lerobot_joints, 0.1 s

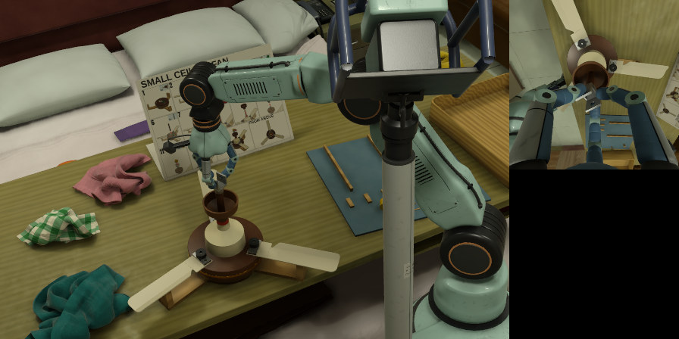R joints -44 27 72 -6 76 81, 405 383 280, -1 0 -100, 81 -58 0, 22, tips 0 -22 146, 10 6 142, -18 13 146. Torso joints 266. Base. Camera -707 728 1290, 70 -28 -65, -42 -91 -6
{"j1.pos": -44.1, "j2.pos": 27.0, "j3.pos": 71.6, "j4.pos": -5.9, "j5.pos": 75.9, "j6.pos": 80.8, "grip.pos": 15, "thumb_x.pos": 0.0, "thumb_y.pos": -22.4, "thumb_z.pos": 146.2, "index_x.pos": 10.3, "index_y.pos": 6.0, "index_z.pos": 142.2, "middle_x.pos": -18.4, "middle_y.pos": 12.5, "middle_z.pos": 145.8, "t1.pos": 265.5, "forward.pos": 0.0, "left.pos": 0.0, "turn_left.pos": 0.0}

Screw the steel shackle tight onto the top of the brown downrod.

{"j1.pos": -43.9, "j2.pos": 26.4, "j3.pos": 72.8, "j4.pos": -6.2, "j5.pos": 75.0, "j6.pos": 101.6, "grip.pos": 0, "thumb_x.pos": 0.0, "thumb_y.pos": -2.4, "thumb_z.pos": 137.2, "index_x.pos": -1.7, "index_y.pos": -1.0, "index_z.pos": 134.2, "middle_x.pos": 0.6, "middle_y.pos": -7.5, "middle_z.pos": 132.8, "t1.pos": 265.5, "forward.pos": 0.1, "left.pos": 0.0, "turn_left.pos": 0.0}
